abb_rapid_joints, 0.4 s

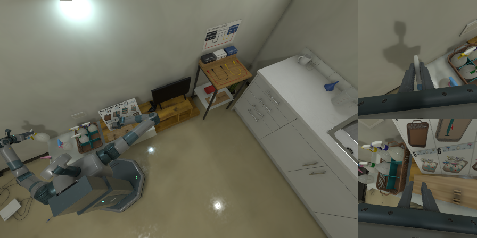R joints 49 83 -80 132 -120 32 74, 461 -308 173, 42 47 -78, -17 -80 -58, 24. L joints 52 32 -16 88 -125 93 -13, 782 319 345, 53 -34 -78, -55 -84 -1, 16. Torso joints 397. Base. Camera -425 -447 1708, 32 -30 -90, -61 -79 4
T_ROB_R: MoveAbsJ [48.9,83.1,-79.6,131.9,-119.8,32.3,73.7], vmax, fine, tool0;
T_ROB_R: g_MoveTo 24.2;
T_ROB_L: MoveAbsJ [51.7,32.3,-15.6,88.5,-125.4,92.9,-13.2], vmax, fine, tool0;
T_ROB_L: g_MoveTo 16.1;
Set_torso [396.6];
Set_base [0.0,0.0,0.0];

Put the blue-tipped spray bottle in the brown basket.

T_ROB_L: MoveAbsJ [59.1,28.2,-19.1,89.6,-116.3,100.2,-17.8], vmax, fine, tool0;
T_ROB_L: g_MoveTo 0.0;
